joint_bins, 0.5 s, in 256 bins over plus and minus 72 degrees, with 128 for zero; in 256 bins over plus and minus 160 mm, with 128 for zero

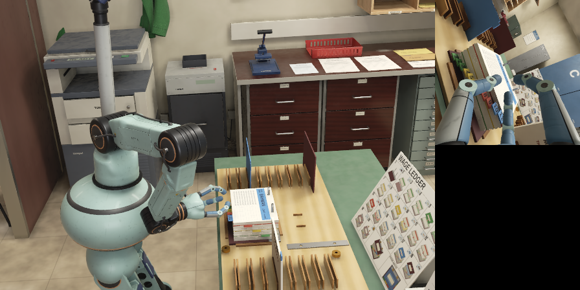R joints 51 70 142 -82 -94 24, 329 -42 139, 86 50 -8, 46 -71 53, 29, tips 0 -20 147, 18 11 147, -22 14 147. Torso joints 321. Base. Camera 309 -1528 1058, 1 90 -44, 100 -4 -5

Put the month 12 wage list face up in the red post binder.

128 88 130 141 156 164 46 128 128 128 128 128 128 130 125 128 128 128 128 128
